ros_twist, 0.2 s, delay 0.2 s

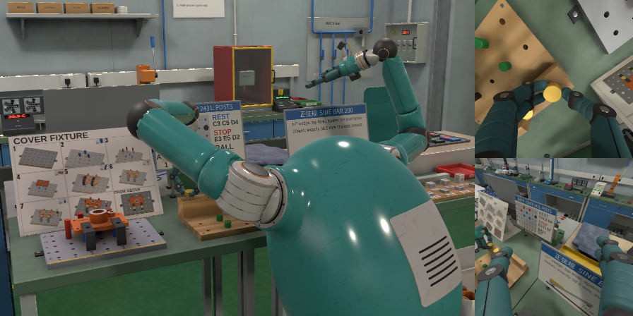R 405 -424 403, 88 21 -42, 28 -96 11, 126, tips 0 -75 146, 12 74 147, -12 74 147. L 551 15 96, 0 0 -100, 89 46 1, 21, tips 0 19 145, 12 -18 146, -12 -20 146. Base. Camera -642 956 547, 70 -67 -23, -70 -72 -1

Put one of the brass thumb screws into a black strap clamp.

right_twist: {linear: {x: 0.000, y: 0.000, z: 0.000}, angular: {x: 0.00, y: 0.00, z: 0.00}}
right_gripper: {position: 0.126}
right_thumb: {thumb_x: 0.000, thumb_y: 0.000, thumb_z: 0.000}
right_index: {index_x: 0.000, index_y: 0.000, index_z: 0.000}
right_middle: {middle_x: 0.000, middle_y: 0.000, middle_z: 0.000}
left_twist: {linear: {x: 0.000, y: 0.000, z: 0.135}, angular: {x: 0.00, y: 0.00, z: 0.00}}
left_gripper: {position: 0.006}
left_thumb: {thumb_x: 0.000, thumb_y: 0.000, thumb_z: 0.000}
left_index: {index_x: 0.000, index_y: 0.000, index_z: 0.000}
left_middle: {middle_x: 0.000, middle_y: 0.000, middle_z: 0.000}
cmd_vel: {linear: {x: 0.000, y: 0.000}, angular: {z: 0.00}}
